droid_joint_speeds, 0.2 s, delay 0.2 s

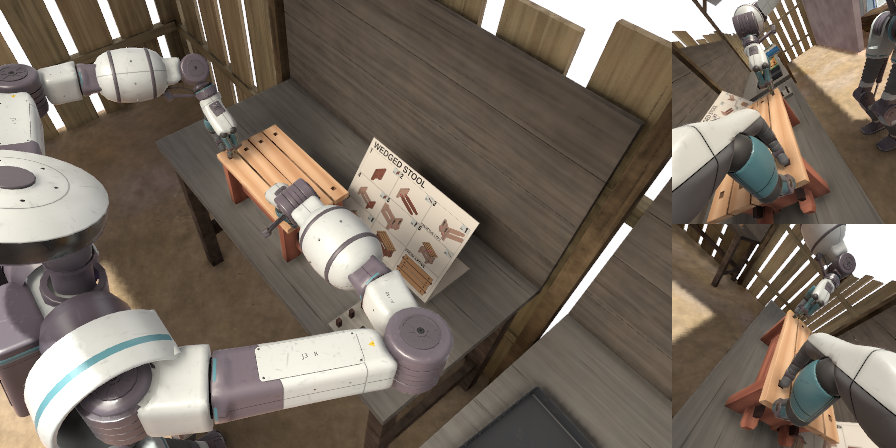R joints 98 30 -96 116 63 -45 6, 558 134 222, 24 3 -97, 9 99 5, 11, tips 21 36 154, 23 79 154, 9 55 93. L joints 88 81 -84 95 125 -69 -80, 559 474 220, 1 -3 -100, -11 99 -3, 9, tips 22 -35 153, 24 -75 153, 9 -54 92. Torso joints 530. Base. Camera 123 -634 1323, 37 48 -79, 79 -62 0

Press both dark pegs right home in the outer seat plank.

[0.09, 0.02, -0.01, 0.07, 0.04, -0.01, 0.06, 0.99, 0.005, 0.037, -0.010, 0.005, -0.031, -0.010, 0.000, -0.001, -0.011, 0.04, 0.04, 0.04, 0.08, -0.01, -0.04, 0.08, 0.98, 0.000, -0.032, -0.010, 0.004, 0.047, -0.012, 0.001, -0.003, -0.008, 0.003, 0.000, 0.000, 0.00]
